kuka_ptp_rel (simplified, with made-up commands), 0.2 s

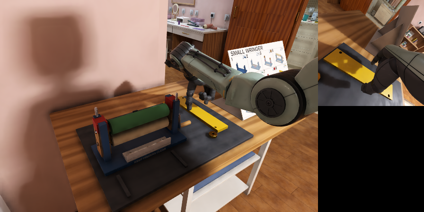R joints 3 36 60 -37 -93 84, 727 -157 61, 0 0 -100, -1 -100 0, 50, tips 19 8 149, 20 103 150, 8 53 90, -13 49 80. Torso joints 688. Base. Camera 219 388 474, 71 -48 -51, -55 -84 2

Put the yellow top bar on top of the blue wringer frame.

PTP_REL {A1 0.01, A2 -0.04, A3 -2.37, A4 0.04, A5 1.93, A6 1.46}
GRIP(44.6)
SET_thumb({thumb_x 0.1, thumb_y 2.5, thumb_z 0.0})
SET_index({index_x 0.0, index_y -2.5, index_z 0.0})
